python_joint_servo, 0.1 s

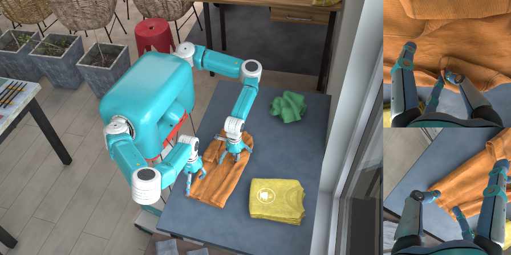R joints 94 57 -95 137 86 -69 86, 301 -169 90, 1 0 -100, 98 22 1, 36, tips 0 -25 123, 94 0 110, 0 24 123, -97 0 108. L joints 81 27 -81 97 -98 81 -134, 400 27 37, -1 -1 -100, -76 65 -1, 0, tips 0 1 124, 75 0 122, 0 -10 126, -78 0 121. Torso joints 410. Base. Camera 841 -870 1369, -40 54 -74, 87 48 -12
right.servo_j([1.648, 0.991, -1.653, 2.389, 1.503, -1.211, 1.497])
right.gripper.move(0.036)
right.move_thumb(0.000, -0.025, 0.123)
right.move_index(0.094, 0.000, 0.110)
right.move_middle(0.000, 0.024, 0.123)
right.move_ring(-0.097, 0.000, 0.108)
left.servo_j([1.421, 0.466, -1.410, 1.700, -1.715, 1.408, -2.331])
left.gripper.move(0.000)
left.move_thumb(0.000, 0.001, 0.124)
left.move_index(0.075, 0.000, 0.122)
left.move_middle(0.000, -0.010, 0.126)
left.move_ring(-0.078, 0.000, 0.121)
torso.move(0.410)
base.move(0.000, 0.000, 0.000)

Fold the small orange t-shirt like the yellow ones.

right.move_index(0.096, 0.000, 0.109)
right.move_ring(-0.096, 0.000, 0.109)
left.servo_j([1.435, 0.481, -1.400, 1.738, -1.705, 1.422, -2.310])
left.move_thumb(0.000, -0.032, 0.093)
left.move_middle(0.000, 0.035, 0.077)
